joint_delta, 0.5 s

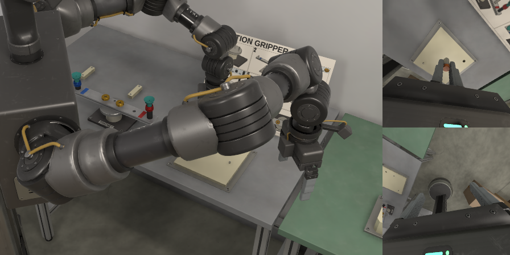R joints 126 25 -126 89 -72 32 148, 574 -267 418, 0 0 -100, 0 -100 0, 110. L joints 86 29 -111 81 -67 -1 -142, 570 266 137, 1 0 -100, 96 -27 1, 15. Torso joints 942. Base. Camera 104 -1017 1311, 22 71 -67, 96 -26 3

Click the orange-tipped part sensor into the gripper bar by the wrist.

R501500501500499500500500 L578700493811449462578486 T499 B500500500
